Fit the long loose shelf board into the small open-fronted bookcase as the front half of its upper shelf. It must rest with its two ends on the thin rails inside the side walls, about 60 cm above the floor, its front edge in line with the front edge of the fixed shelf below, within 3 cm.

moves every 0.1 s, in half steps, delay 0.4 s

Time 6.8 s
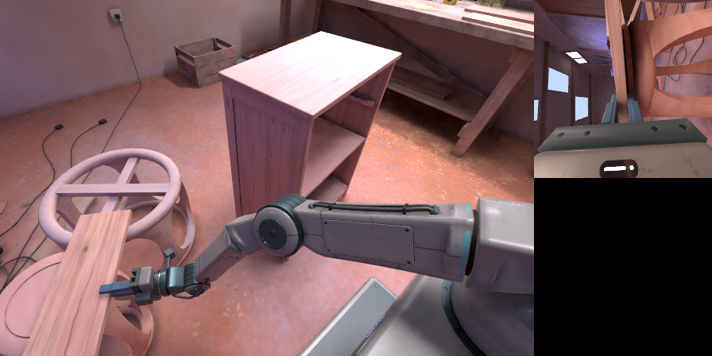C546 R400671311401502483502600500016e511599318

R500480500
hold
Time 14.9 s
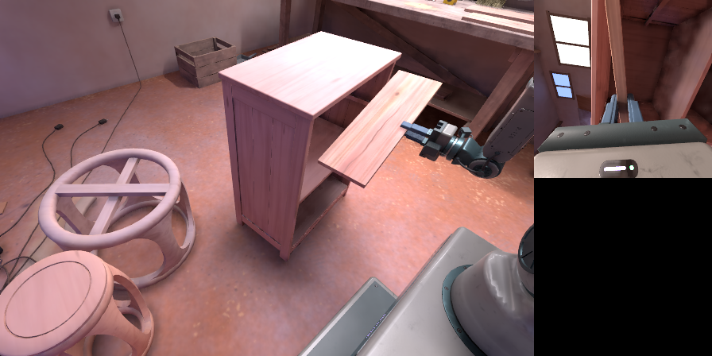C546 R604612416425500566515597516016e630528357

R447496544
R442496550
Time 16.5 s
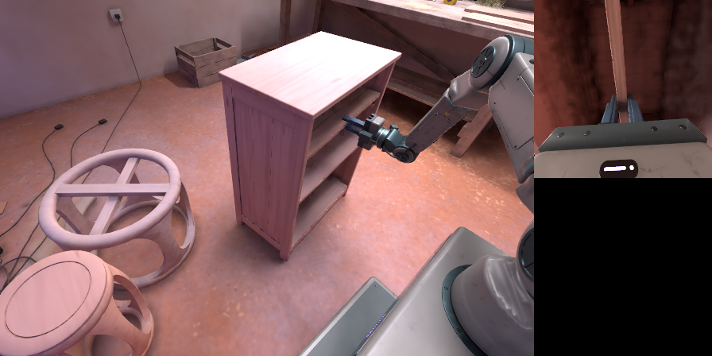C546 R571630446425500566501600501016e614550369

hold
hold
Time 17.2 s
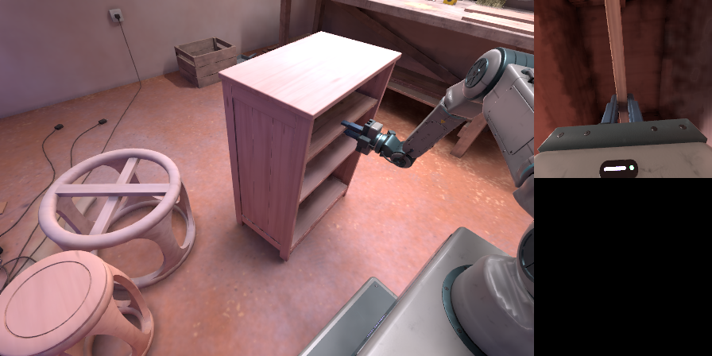C546 R571633446425499566499600500016e614553370

R500500500500500500540
R500500500500500500539
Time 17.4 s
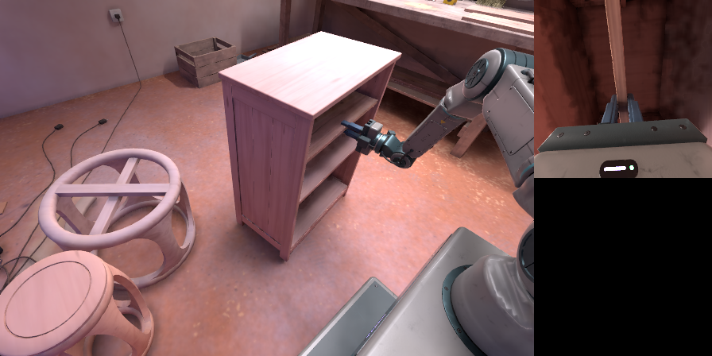C546 R571633446425499566499600501016e614554370

hold
hold
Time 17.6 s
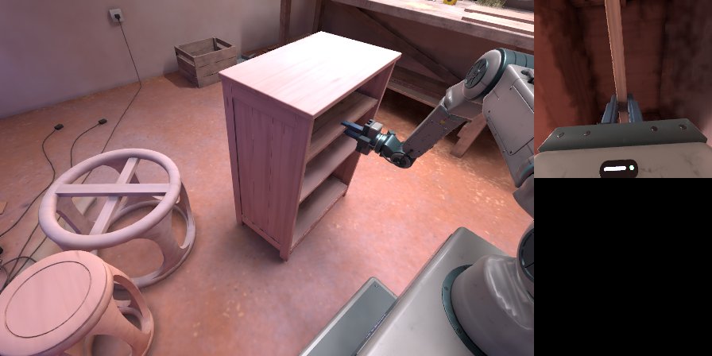C546 R571633446425500566500600500030e614553370

hold
hold
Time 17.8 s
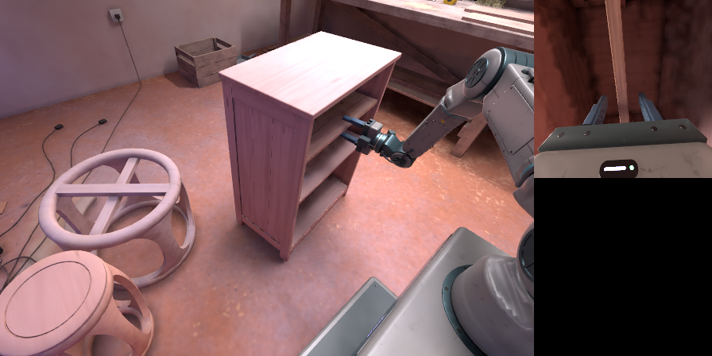C546 R571633446425500566500600500056e614553370

R505502494
R514504484
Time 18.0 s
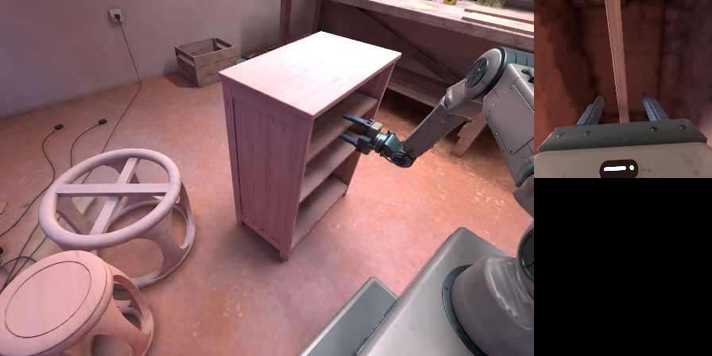C546 R571633446425500566500600500069e614553370

R530502472
R547500460
R564500448
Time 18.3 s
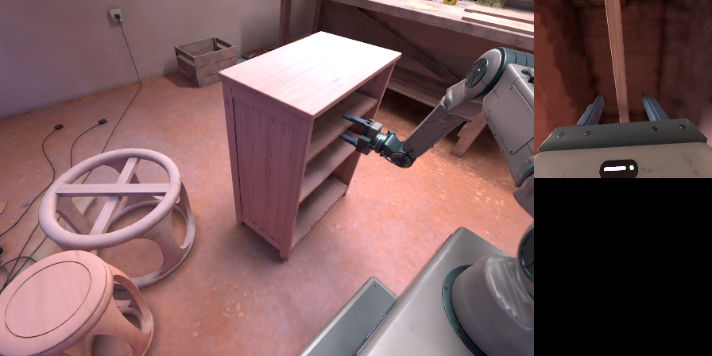C546 R571633446425499566500600500069e614553369

R571500436
R570500438
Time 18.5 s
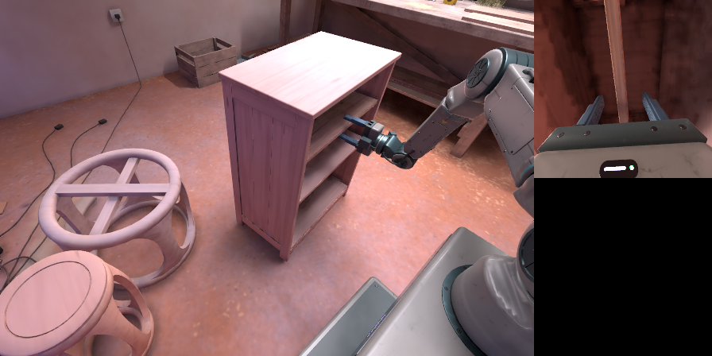C546 R573633443425500566499600500069e616553369

R560500446500500500500
R544500463
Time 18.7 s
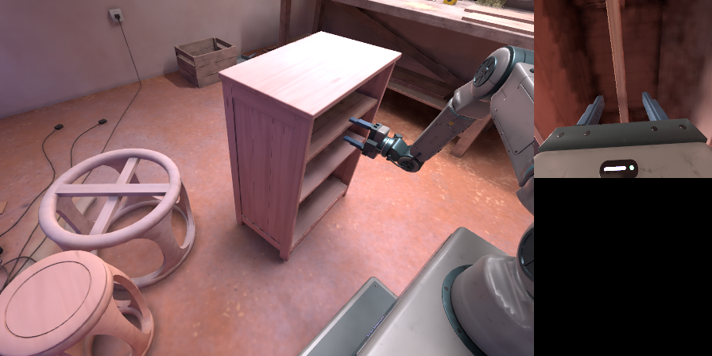C546 R579633439425500567500600500069e621551367

R526500477
R512500488
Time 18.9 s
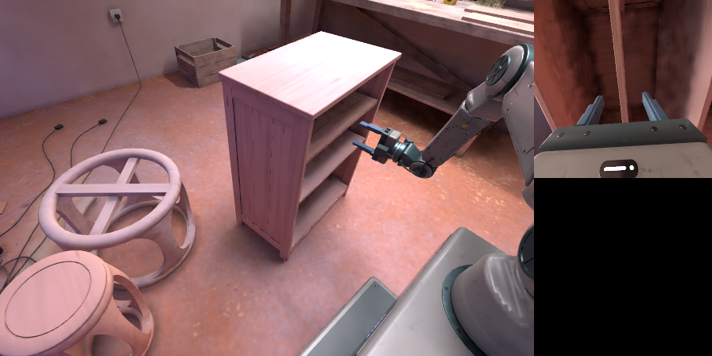C546 R587633431426500567500600500069e626549365

hold
hold
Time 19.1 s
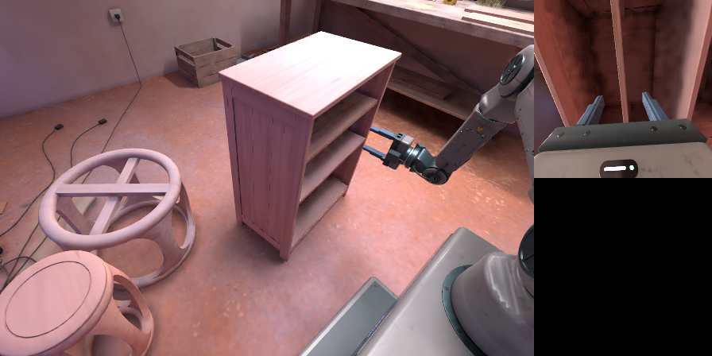C546 R593633426426500567500600500069e629549364

hold
hold
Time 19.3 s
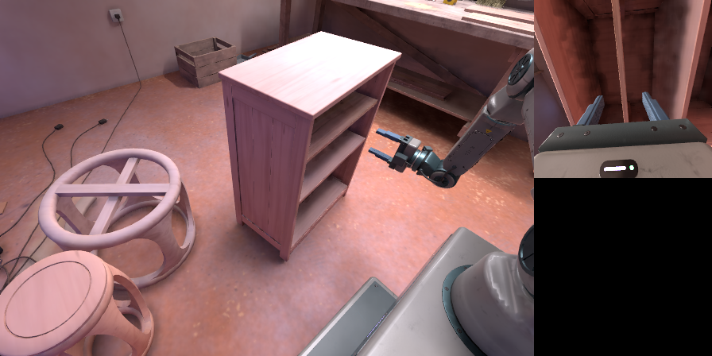C546 R595633424426500567500600500069e630548363

hold
R499502502
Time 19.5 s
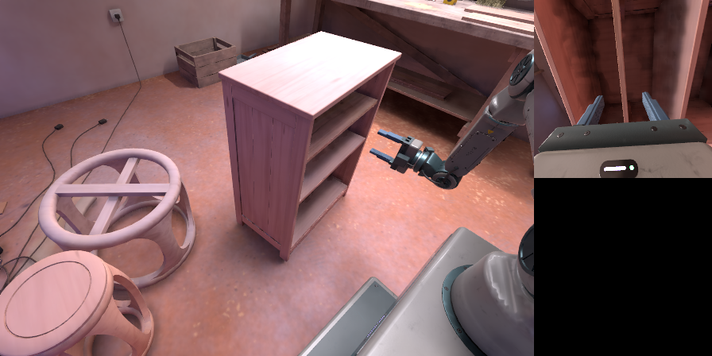C546 R595633424425500567500600500069e630548363

hold
hold
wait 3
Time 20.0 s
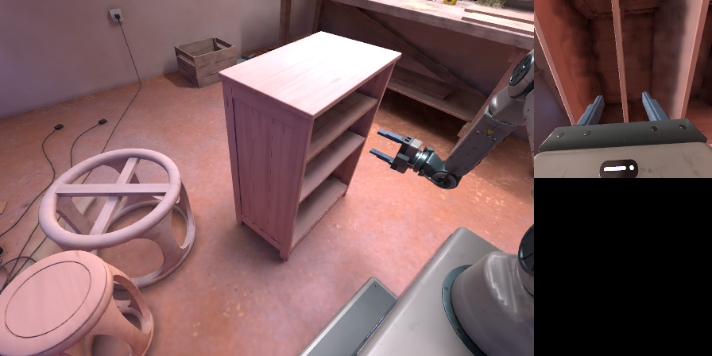C546 R595634424425500567500600500069e630549363

hold
hold
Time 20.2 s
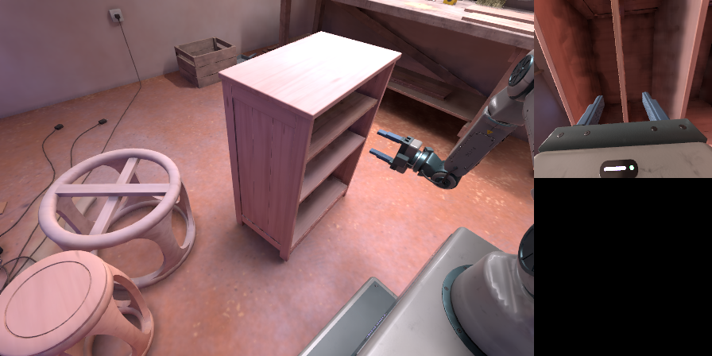C546 R595634424425500567500600500069e630549363

hold
hold
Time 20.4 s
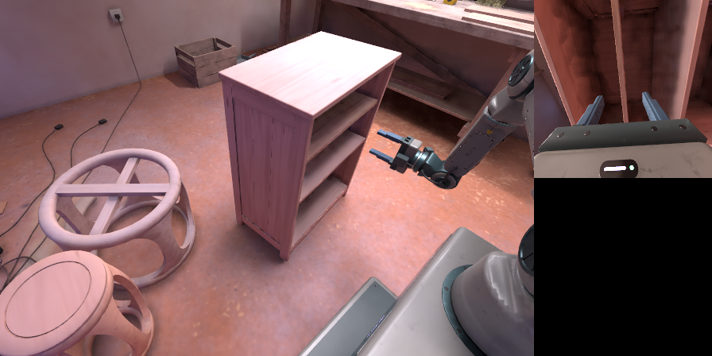C546 R595634424425500567500600500069e630549363

hold
hold
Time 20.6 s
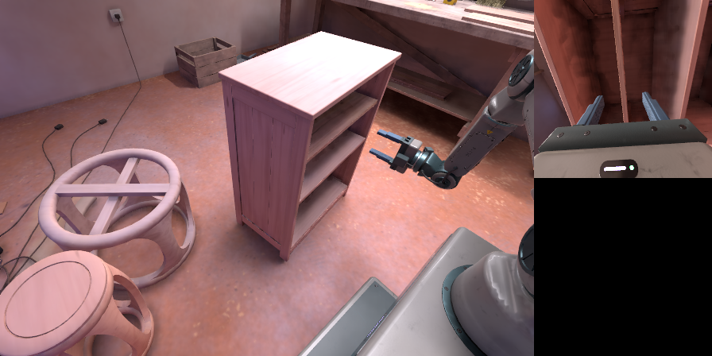C546 R595634424425500567500600500069e630549363

hold
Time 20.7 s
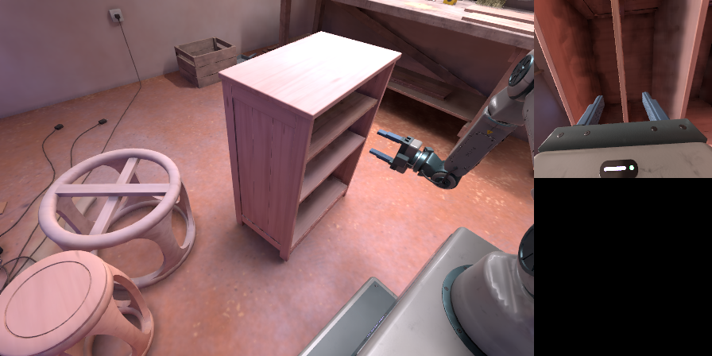C546 R595634424425500567500600500069e630549363

hold
hold
hold
R502500501
done
